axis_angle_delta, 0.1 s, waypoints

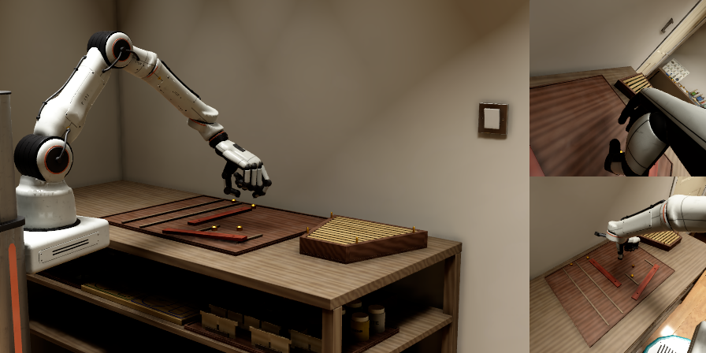R 674 -254 917, 0 -1 -100, 19 -98 1, 22, tips 24 36 155, 24 97 156, 9 62 105, -14 57 94, -30 55 85. Base. Camera -1377 -1425 1414, 87 47 -18, 47 -88 0

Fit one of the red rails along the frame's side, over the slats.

position: 1.0 2.2 -0.1; rotation: 0.16 0.06 -0.99 3.4; gripper: 2.2; thumb: 0.0 0.0 0.1; index: 0.0 0.0 0.0; middle: 0.0 0.0 -0.1; ring: 0.0 0.0 0.0; little: 0.0 0.0 0.0
base: 0.0 0.0 0.0
